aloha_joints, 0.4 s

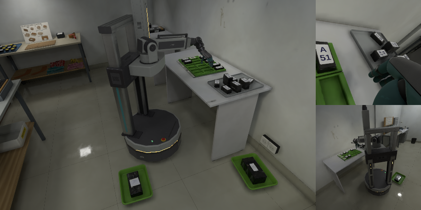R joints -49 81 28 -35 -70 78, 484 363 833, -1 1 -100, 95 -33 -1, 93, tips 15 -7 122, 21 101 120, 4 102 123, -13 102 120, -28 99 100. Torso joints 611. Base. Camera 701 -1399 1587, -33 75 -57, 93 35 -8
[-0.862, 1.421, 0.028, -0.619, -1.223, 1.355, 1.00, 0.015, -0.007, 0.122, 0.021, 0.101, 0.120, 0.004, 0.102, 0.123, -0.013, 0.102, 0.120, -0.028, 0.099, 0.100, 0.611, 0.000, 0.000, 0.000]

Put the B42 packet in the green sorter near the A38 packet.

[-0.670, 1.453, 0.071, -0.640, -1.343, 1.461, 1.00, 0.015, -0.006, 0.122, 0.021, 0.101, 0.120, 0.004, 0.102, 0.123, -0.013, 0.102, 0.120, -0.028, 0.100, 0.100, 0.611, 0.000, 0.000, 0.000]
